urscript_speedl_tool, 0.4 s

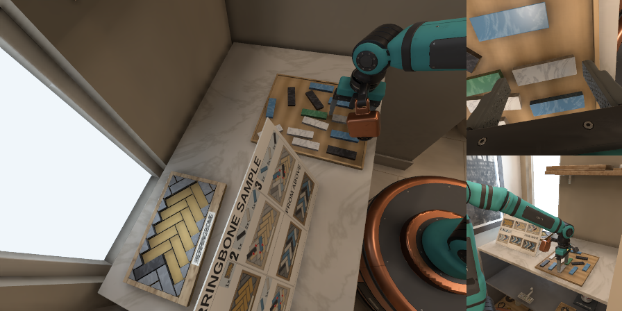R 273 604 442, 0 100 0, 94 0 -35, 88. Base. Camera 649, -13 88 47, 99 14 0

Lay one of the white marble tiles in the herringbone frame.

speedl(in_tool([-0.004, 0.001, 0.001, 0.00, 0.00, 0.00]), a=5)
rq_move(51)
set_base([0.000, 0.000, 0.000])
